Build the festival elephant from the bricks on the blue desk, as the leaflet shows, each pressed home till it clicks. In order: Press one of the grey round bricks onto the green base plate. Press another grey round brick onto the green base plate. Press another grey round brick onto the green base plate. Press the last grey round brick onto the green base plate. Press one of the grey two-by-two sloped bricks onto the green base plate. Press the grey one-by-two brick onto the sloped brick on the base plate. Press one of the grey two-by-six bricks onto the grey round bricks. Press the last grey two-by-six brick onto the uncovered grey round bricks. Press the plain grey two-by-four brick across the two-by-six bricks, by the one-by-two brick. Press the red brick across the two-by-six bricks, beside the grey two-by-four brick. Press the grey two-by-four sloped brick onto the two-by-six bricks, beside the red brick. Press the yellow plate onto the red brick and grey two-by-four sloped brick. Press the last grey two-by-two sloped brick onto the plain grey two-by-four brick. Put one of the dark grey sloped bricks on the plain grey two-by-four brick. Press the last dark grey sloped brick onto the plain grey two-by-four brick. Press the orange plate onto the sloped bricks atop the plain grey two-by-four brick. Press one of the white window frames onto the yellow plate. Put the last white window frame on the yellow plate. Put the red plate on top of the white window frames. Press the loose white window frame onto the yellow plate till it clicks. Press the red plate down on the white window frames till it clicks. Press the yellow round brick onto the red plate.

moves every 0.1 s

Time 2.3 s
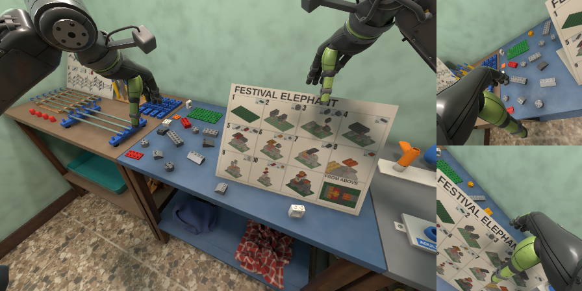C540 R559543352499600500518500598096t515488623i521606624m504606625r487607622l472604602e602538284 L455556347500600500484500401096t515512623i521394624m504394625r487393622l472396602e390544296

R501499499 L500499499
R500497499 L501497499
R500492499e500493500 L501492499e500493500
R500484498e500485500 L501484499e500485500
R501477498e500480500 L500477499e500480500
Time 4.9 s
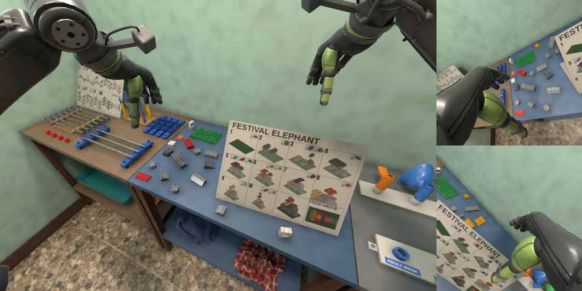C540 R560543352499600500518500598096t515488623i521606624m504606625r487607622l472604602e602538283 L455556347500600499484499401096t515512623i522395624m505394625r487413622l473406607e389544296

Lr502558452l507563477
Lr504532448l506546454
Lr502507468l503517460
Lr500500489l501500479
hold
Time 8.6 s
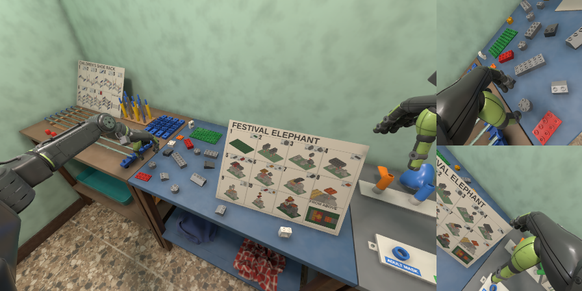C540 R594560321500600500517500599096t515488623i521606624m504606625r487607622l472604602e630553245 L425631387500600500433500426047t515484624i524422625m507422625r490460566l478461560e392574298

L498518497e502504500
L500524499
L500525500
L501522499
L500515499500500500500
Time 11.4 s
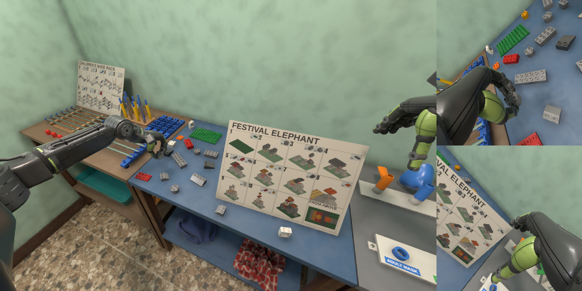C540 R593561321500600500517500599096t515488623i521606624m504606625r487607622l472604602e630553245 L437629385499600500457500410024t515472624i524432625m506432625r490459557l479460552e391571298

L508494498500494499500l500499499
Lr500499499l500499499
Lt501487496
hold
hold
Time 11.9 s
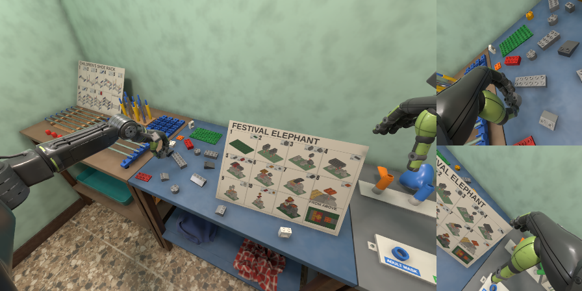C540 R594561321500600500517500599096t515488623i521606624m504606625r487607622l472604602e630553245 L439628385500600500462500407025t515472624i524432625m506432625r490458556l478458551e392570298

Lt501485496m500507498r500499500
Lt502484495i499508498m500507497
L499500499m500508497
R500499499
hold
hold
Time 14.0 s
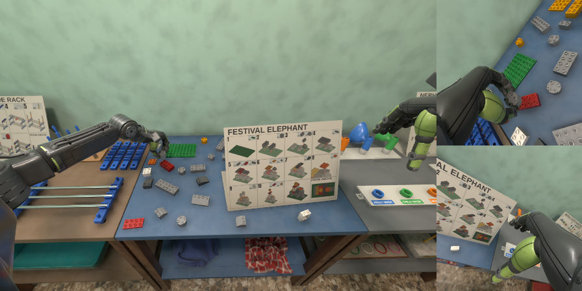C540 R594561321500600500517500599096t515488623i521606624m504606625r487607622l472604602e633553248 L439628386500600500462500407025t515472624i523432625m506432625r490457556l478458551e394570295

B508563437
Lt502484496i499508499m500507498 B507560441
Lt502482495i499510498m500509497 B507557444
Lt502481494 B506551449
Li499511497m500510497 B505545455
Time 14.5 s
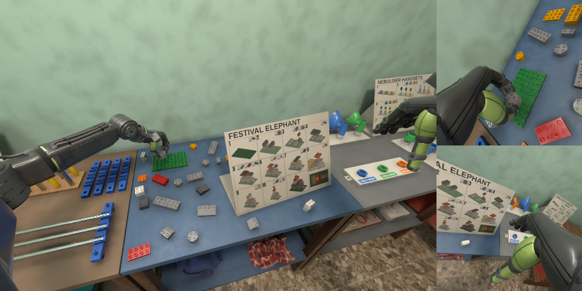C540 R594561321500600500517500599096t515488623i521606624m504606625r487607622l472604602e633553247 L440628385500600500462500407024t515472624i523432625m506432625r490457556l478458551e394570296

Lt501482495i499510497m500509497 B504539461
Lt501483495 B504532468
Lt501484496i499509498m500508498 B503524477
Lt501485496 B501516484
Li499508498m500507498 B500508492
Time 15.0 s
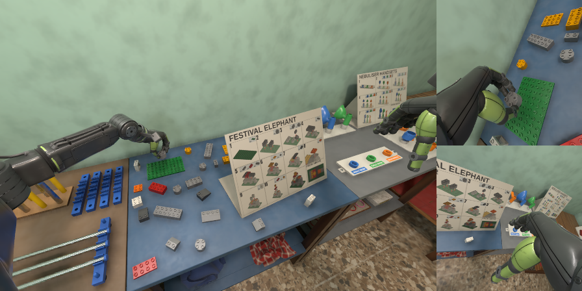C540 R594561320500600500517500599096t515488623i521606624m504606625r487607622l472604602e631553245 L440628385500600500462500407024t515472624i524433625m506433625r490457556l478458551e393570297

Lt501486496i498507498
Lt501487497m500506498
Lt501488497
Li499507498
Li500506499m500505498
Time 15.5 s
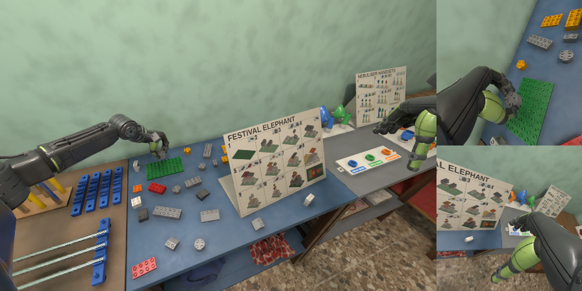C540 R594561321500600500517500599096t515488623i521606624m504606625r487607622l472604602e630553245 L439628385500600500462500407025t515473624i523433625m506433625r490457556l478458551e392570298

hold
hold
hold
L505501499500497500500
L509503498500493500500
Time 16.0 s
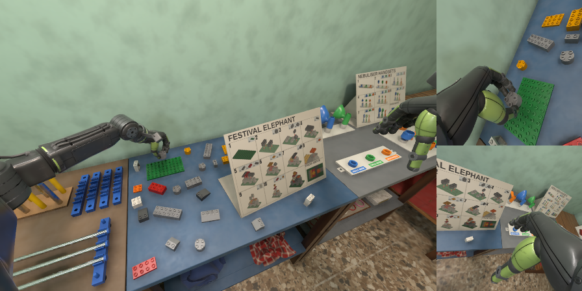C540 R594561321500600500517500599096t515488623i521606624m504606625r487607622l472604602e630553245 L440628385500600500465500406025t515473624i524432625m506433625r490457556l478458551e392570298

L514506497500490500500
L517507497500487500500
L519507498500486500500
L519508498500486500500
L516513498500488500500
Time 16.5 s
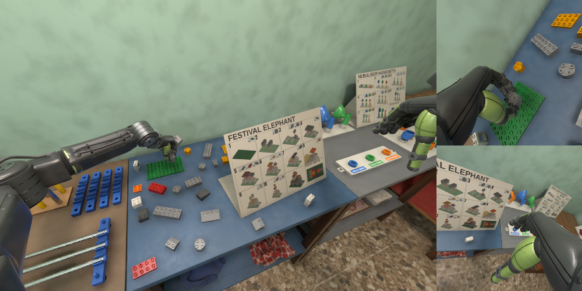C540 R594561321500600500517500599096t515488623i521606624m504606625r487607622l472604602e630553245 L449633384500600500488500401025t515473624i524432625m506433625r490457556l478458551e397573302

L513517497501490500500t501489497
L507517498501494500500
L503514499500498500500
L500507499t502488497
Li498507498
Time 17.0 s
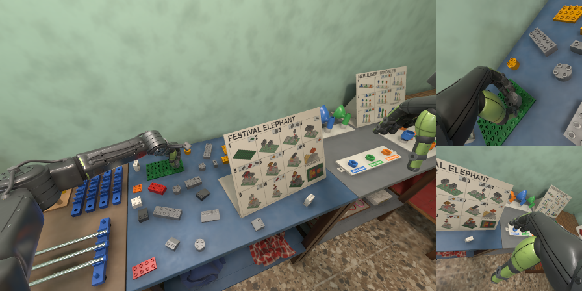C540 R594561321500600500517500599096t515488623i521606624m504606625r487607622l472604602e630553245 L452640384500600500495500400025t515473624i524432625m506433625r490457556l478458551e401578303

L499499499
hold
Lt501487497
Lm501506498
L499500500500501499500t501486496
L497500502500504498500
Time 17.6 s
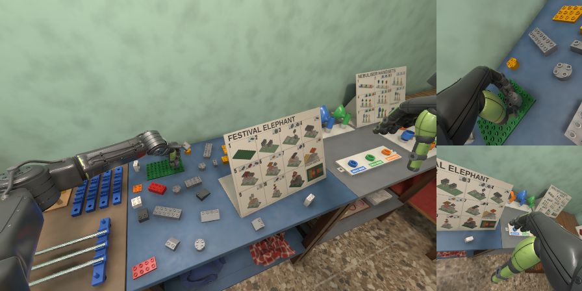C540 R594561321500600500517500599096t515488623i521606624m504606625r487607622l472604602e630553245 L452641384501600500494500400025t516473624i523433625m507433625r490457556l478458551e400578303

L497501503501505498500
L498503501
L499505499
L499504499
L500503499
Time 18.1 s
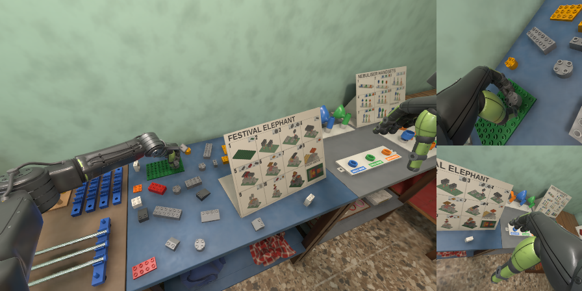C540 R594561321500600500517500599096t515488623i521606624m504606625r487607622l472604602e630553245 L451643385502600501490501400025t516473624i523432625m507433625r490457556l478458551e400579303

L500502499
L500503499
L500505499
L500507499t500486496
L499509499t500485496i499508498
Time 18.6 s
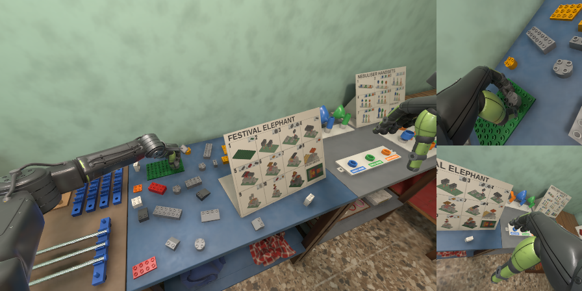C540 R594561321500600500517500599096t515488623i521606624m504606625r487607622l472604602e630553246 L451644386502600501490501400025t515473624i523433625m507433624r490457556l478458551e400579303

L499510499t501483496m499506498
L499510499t501482495i499508498m499507498
hold
L499509498
L499507498
L499503498e501496503
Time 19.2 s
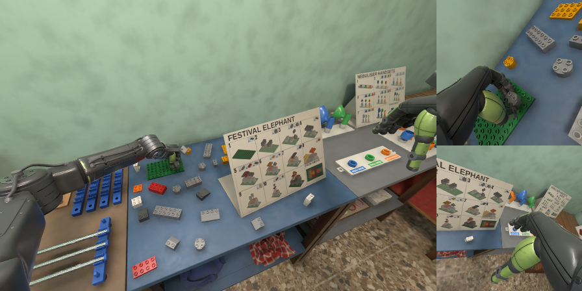C540 R594561321500600500517500599096t515488623i521606624m504606625r487607622l472604602e630553246 L451645386502600501491502400024t515473624i523433625m506434624r490457556l478458551e401580303

L499501499e500496502
hold
hold
hold
L499492498
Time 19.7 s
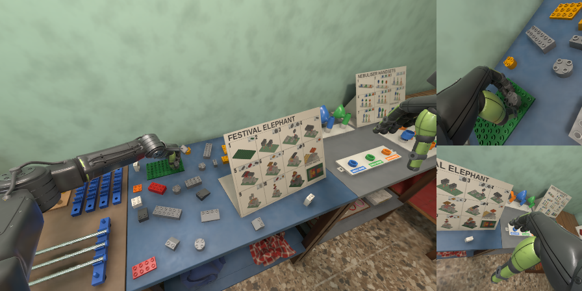C540 R594561321500600500517500599096t515488623i521606624m504606625r487607622l472604602e630553246 L451644385502600501490501400024t515473624i523433625m506433625r490457556l478458551e401578303

L499483498499499500500
L501479501500494500500
L502484503500488500500t501484496
L503489503500484500500
L504492504500482500500t501485496m501506498
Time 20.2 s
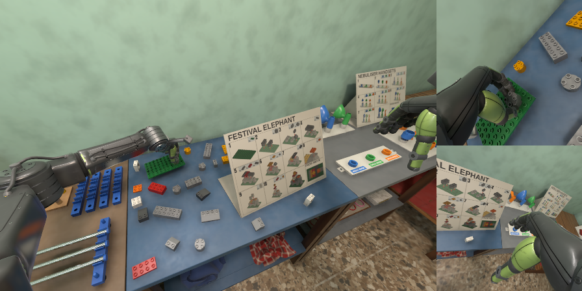C540 R594561321500600500517500599096t515488623i521606624m504606625r487607622l472604602e630553245 L452637387502600501509500400025t515473624i523433625m506433625r490457556l478458551e402576305

L504493504500482500500t501486496
L503493504500482500500i499507498
L503494504500482501500t501487497
L504496504500482501500m500505498
L503500504500482500500
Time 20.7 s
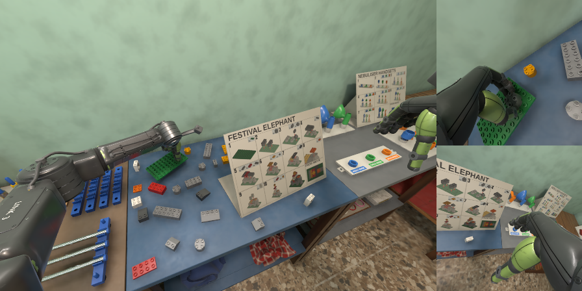C540 R594561321500600500517500599096t515488623i521606624m504606625r487607622l472604602e630553245 L454634389502600501542501409025t515473624i523433625m507433625r490457556l478458551e410577309

L503504504500482500500e522501510
L503507503500483500500
L503508503500486500500
L501511501500490500500
L500511500500494501500
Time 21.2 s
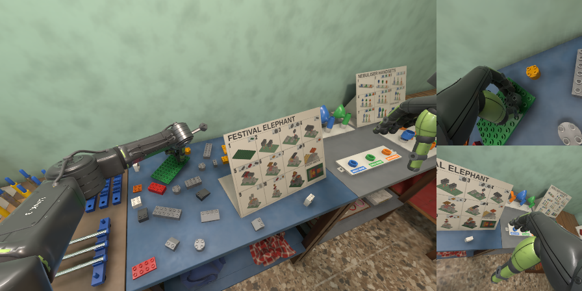C540 R593561320500600500517500599096t515488623i521606624m504606625r487607622l472604602e630553245 L455639391502600502563500423025t515473624i523433625m507433625r490457556l478458551e420580313

L499507500500497501500
L500502499
hold
hold
L499501499
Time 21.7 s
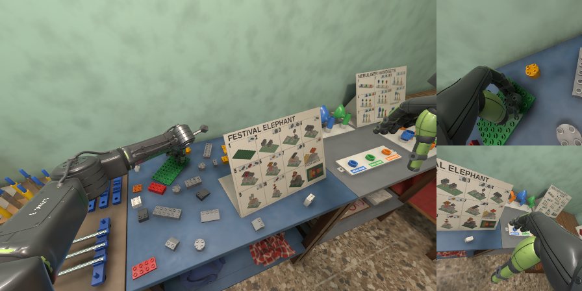C540 R594561320500600500517500599096t515488623i521606624m504606625r487607622l472604602e630553245 L456641391501600502565501424025t515473624i523433625m507433625r490457556l478458551e422581313

L499502500
L499502500
L500501499
L500502499
L499502499
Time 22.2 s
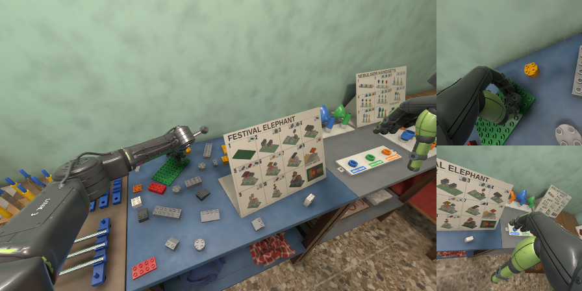C540 R594561320500600500517500599096t515488623i521606624m504606625r487607622l472604602e630553245 L456643391501600502565501424025t515473624i523433625m507433625r490457556l478458551e422581313

L499502499
L499501499
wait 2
L499499499
hold
Lt501489498i500505499m499504499
Lt500496500i500502500m500501500
Lt500501500i500499500m500499500
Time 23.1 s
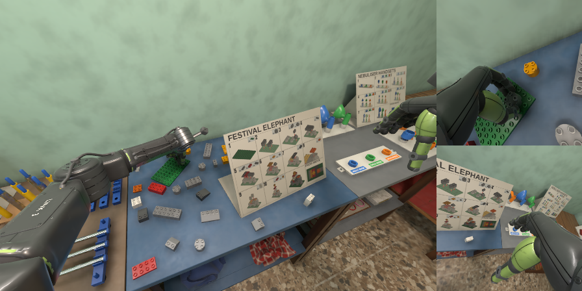C540 R594561320500600500517500599096t515488623i521606624m504606625r487607622l472604602e630553245 L455644391501600502565501424026t515474625i524432625m506432625r490457556l478458551e422582313

Lt500503500i499497500m501497500
Lt500505500i499495500m500495500
Lt500511499i500490500m500490500r500502503l500502504
Lt500508500i501493500m500493500r500503504l500501503
Lm500496500r500502506l501502506
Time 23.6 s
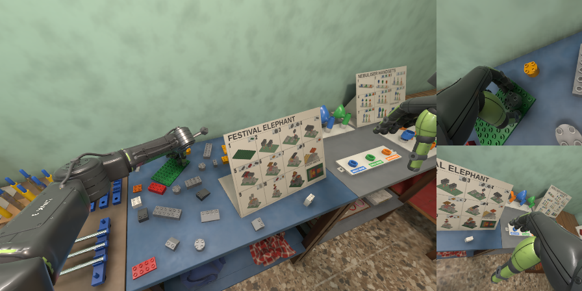C540 R594561320500600500517500599096t515488623i521606624m504606625r487607622l472604602e630553245 L455643391501600502565501424046t515484624i524423625m507423625r490459559l478460554e422582313

hold
Ll500500503
L500498499r500500502l500500502
L500490495500501499500r500500502
L500479491500503499500r500500502
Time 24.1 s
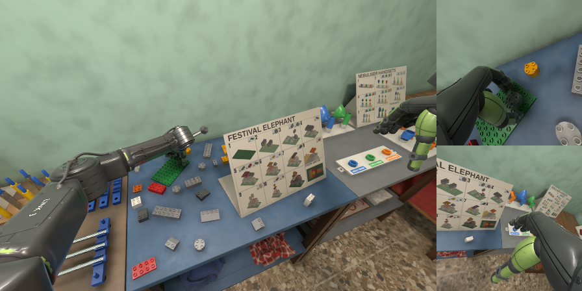C540 R593561320500600500517500599096t515488623i521606624m504606625r487607622l472604602e630553245 L456641390501600502564500423047t515484625i524422625m507422625r490460564l478461558e421581313

L500468486500506500500r500500502l501500501
L501460482500508500500e479483497
L501455477499510500500l500500501e476480495
L501458471499512500500e474481492
L502474464499515501500
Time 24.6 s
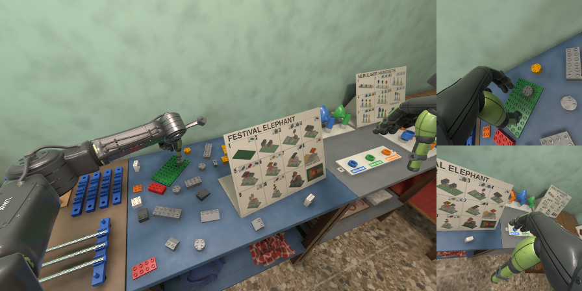C540 R594561321499600500517500599096t515488623i521606624m504606625r487607622l472604602e630553245 L457621378501600502549501413047t515484625i524422625m507422625r490460566l478461560e408573310

L502493459499518501500
L502512456499519500500
L502522456499518500500
L502525460499516500500
L503523468499514500500
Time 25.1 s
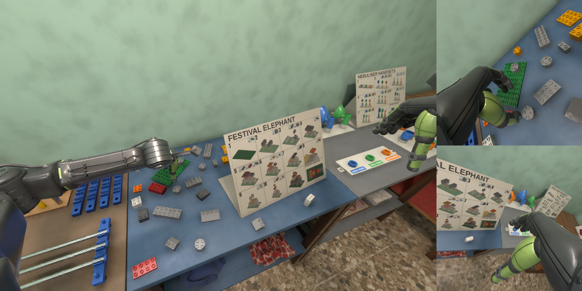C540 R594561321500600500517500599096t515488623i521606624m504606625r487607622l472604602e630553245 L458629357500600500519500402047t515484625i524422625m507422625r490460566l478461560e394575299

L502521479499509500500e491503491
L501517489500505500500
L500509496
L499503498
hold
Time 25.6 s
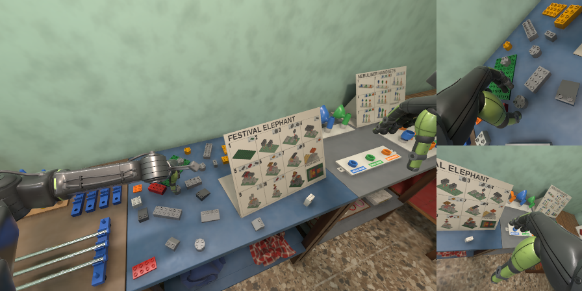C540 R594561321500600500517500599096t515488623i521606624m504606625r487607622l472604602e630553245 L458635352500600500512500401047t515484625i524422625m507422625r490460566l478461560e392576296

hold
L499507501
L498514503
L498518502
L499517500500500500500
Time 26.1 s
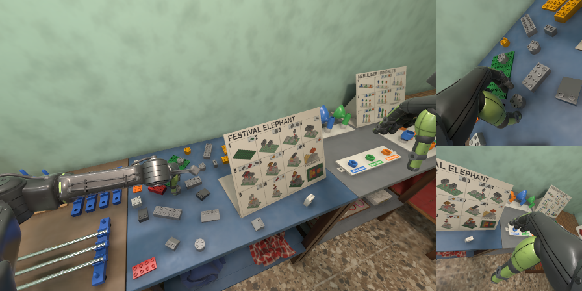C540 R594561321500600500517500599096t515488623i521606624m504606625r487607622l472604602e630553245 L458641353500600500512500401047t515484625i524422625m507422625r490460566l478461560e392578296

L499513499
L500508499
L500506499
L500503500
hold
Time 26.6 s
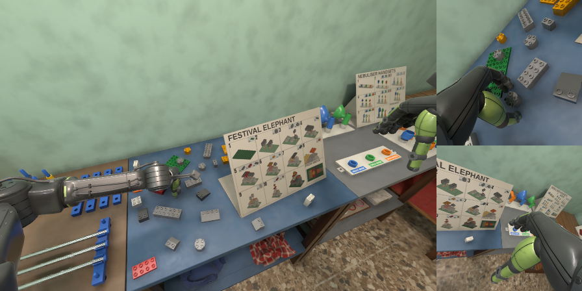C540 R594561321500600500517500599096t515488623i521606624m504606625r487607622l472604602e630553245 L458645354500600500512500401047t515484625i524422625m507422625r490460566l478461560e393581296

hold
hold
Lt500488500i500512500m500512500
hold
Lt500497500i500501500m500501500
Lt501487497i499506499m499505498r500500498l501500498
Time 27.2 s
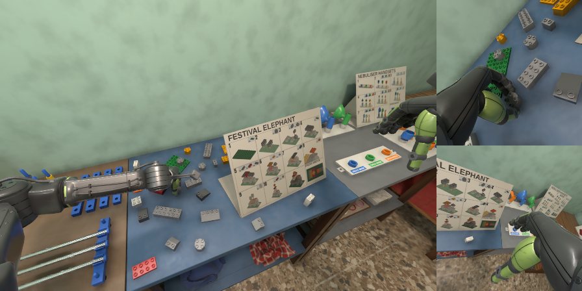C540 R594561321500600500517500599096t515488623i521606624m504606625r487607622l472604602e630553245 L458645354500600500512500401031t515476625i524430625m507430625r490460566l478461560e393581296

Lt502479494i499510498m499509497r500500497
Lt502475492i498514497m499513496r500500497l501500497
Lt502478493r500500497
Lt502480494i498511497m500510497r500500497l501500497
L499494499t502482494i499510497m500509497r500500497
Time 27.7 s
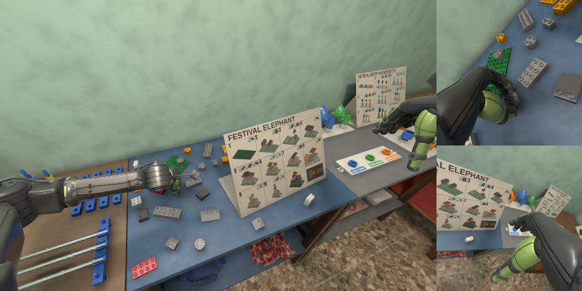C540 R594561321500600500517500599096t515488623i521606624m504606625r487607622l472604602e630553245 L458645353500600500512500401024t515472624i523433626m506433625r490460561l479461555e393581296

L499484499t501484496i499509498m500507498r500500497l500500498
L497476503500497500500t501486496i499508498r500500497l500500498
L493472511500492500500t501487496i499507498m500506498l500500498
L489476519500488500500t501488497r500499498l500499498e505489509
L486486525500484500500t501489497i499506498m501505498
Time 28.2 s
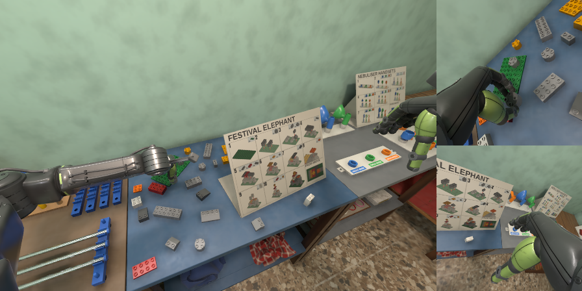C540 R594561321500600500517500599096t515488623i521606624m504606625r487607622l472604602e630553245 L454634360500600500525500403025t515473624i524433625m506433625r491459557l479460552e393577298

L483494528500482500500
L482496529500482500500t501488497r499499499l500499499
L483496528500482500500t501487497i499507499
L483496528500481500500t501486496m500506498r499499499l500499499
L484502526500483501500r500498499
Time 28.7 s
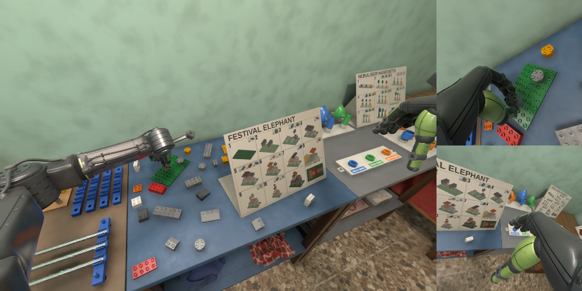C540 R594561321500600500517500599096t515488623i521606624m504606625r487607622l472604602e630553245 L445632375500600499556499417025t515472624i524432626m507433625r490458556l478459551e401577304

L486510523501485501500i499507498
L490516516501489500500t501487497
L494518508501494500500
L498513502
L499506499
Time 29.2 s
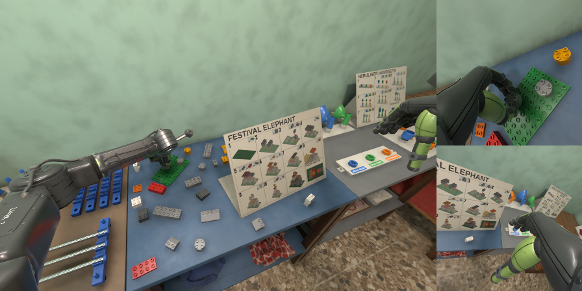C540 R594561321500600500517500599096t515488623i521606624m504606625r487607622l472604602e630553245 L442640381500600500567500426025t515473624i524433625m507433625r490457556l478459551e407580306

hold
Lt501488497
hold
L499499498
L499499496501502500500
L498500495
L498503497
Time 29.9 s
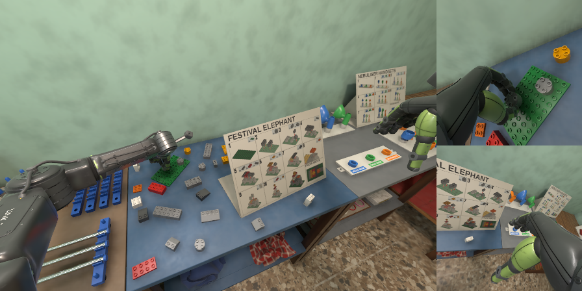C540 R594561321500600500517500599096t515488623i521606624m504606625r487607622l472604602e630553245 L442640380500600501565501424025t515473624i524433625m507433625r490457556l478459551e406581306

L499505499500501499500e500499500
L500504500
L499502500
L500503499
L500503498
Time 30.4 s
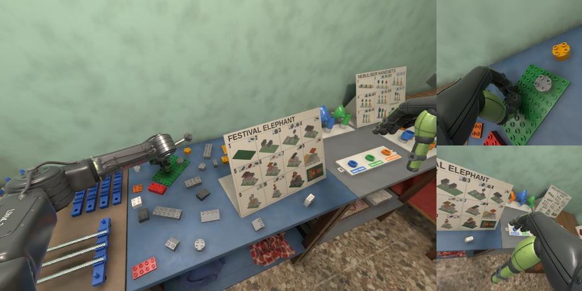C540 R594561321500600500517500599096t515488623i521606624m504606625r487607622l472604602e630553245 L441643380501600501565500424025t515473624i524433625m507433625r490457556l478459551e406581305

L500505499
L500507499
L500508498
L499510498t502486497
L499510498
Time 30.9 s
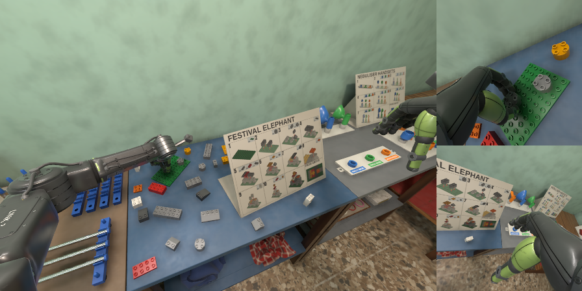C540 R594561321500600500517500599096t515488623i521606624m504606625r487607622l472604602e630553246 L441645381500600502565501424025t514473624i524433625m507433624r490457556l478459551e406582306

L500508498
Lt502485496
L500505498
L499501498
L499499498i499507498m499506499
hold
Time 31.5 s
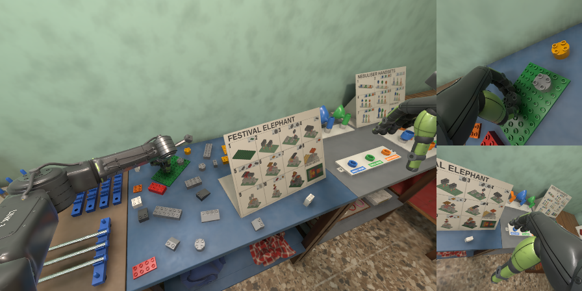C540 R594561321500600500517500599096t515488623i521606624m504606625r487607622l472604602e630553245 L442645381501600501565501424025t515473624i524433625m506433624r490457556l478459551e406582306

hold
hold
hold
Lt501492498i499504499m500503499
Lt499500500i500501500m500501500
Lt500502500i500498500m500498500
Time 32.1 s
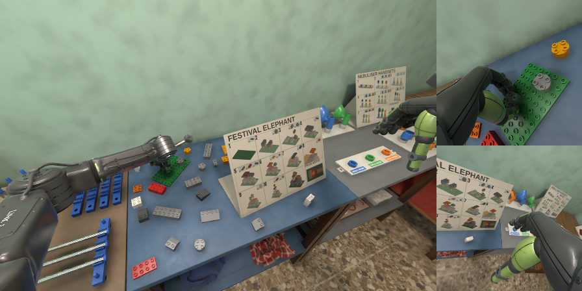C540 R594561321500600500517500599096t515488623i521606624m504606625r487607622l472604602e630553245 L441645380500600501565500424026t514474624i524432625m506432625r490457556l478459551e406582305

Lt500504500i500496500m500496500
Lt500506500i500493500m500493500r500501502l500501501
Lt501506500r500504503l500502505
Li500497500m500497500r500501505l500501504
Lr500501504
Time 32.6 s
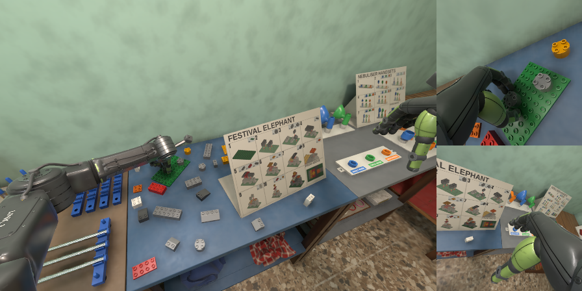C540 R594561321500600500517500599096t515488623i521606624m504606625r487607622l472604602e630553245 L441645380501600501565500424040t515481624i524425625m506425625r490459560l478460555e406582305

L500495500m501500500r500499505l501501504
L500490500l501501504
L500485499r500500503l501501504
L500482499r500500502
L500485499
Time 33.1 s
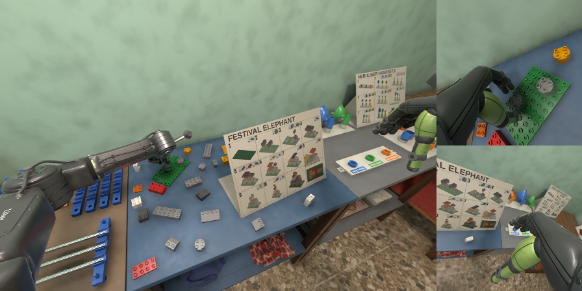C540 R594561321500600500517500599096t515488623i521606624m504606625r487607622l472604602e630553245 L442639380500600501565500424040t515481624i524425625m507425625r490459565l479461560e405580305

Lr500501501
L500497499
hold
hold
L503498499500503500500t500503500i500497500m500497500
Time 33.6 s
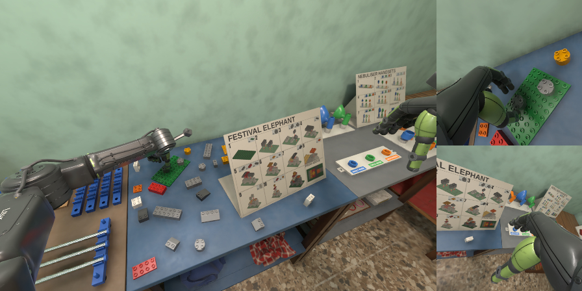C540 R594561321500600500517500599096t515488623i521606624m504606625r487607622l472604602e630553245 L442638380501600501565500424041t515481624i524425625m507425625r490460566l479461560e405579306

L506495500500507500500
L510492500500511500500
L513491501500514500500
L515490501500516500500e498493501
L517490501501518500500e497492501
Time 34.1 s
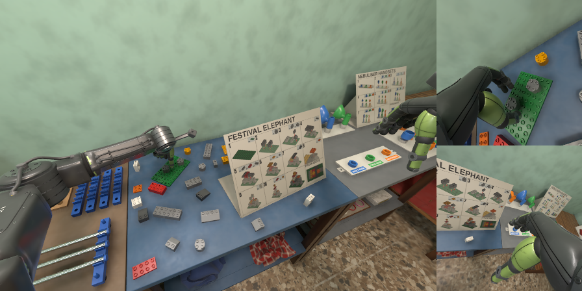C540 R594561321500600500517500599096t515488623i521606624m504606625r487607622l472604602e630553245 L449634381500600501544500410046t515484624i524422625m507423625r490460566l479461560e404577306

L517490501501518500500
L517492500500518500500
L517493501500518500500
L517495500500518500500
L518496500500518500500
